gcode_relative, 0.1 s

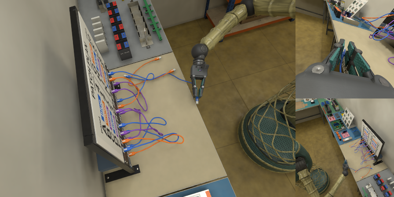R 638 -323 866, 52 81 -27, 85 -53 7, 12. Base. Camera 981 39 1757, -11 -46 -88, -89 43 -12

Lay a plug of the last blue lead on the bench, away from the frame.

G91 G1 X-0.9 Y-4.1 Z4.0 A0.2 B0.4 C-1.0 S0.0
